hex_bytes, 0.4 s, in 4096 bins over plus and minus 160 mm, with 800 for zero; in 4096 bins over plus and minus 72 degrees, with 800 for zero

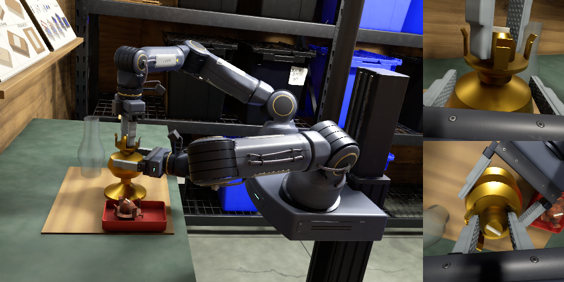R -197 383 1073, 0 100 0, 54 0 -84, 38. L -203 438 1073, -98 3 20, 20 0 98, 99. Camera 561, 3 32 95, 99 -11 0

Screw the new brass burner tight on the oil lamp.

80180A8037FE800D2FBEC800800800800800800307
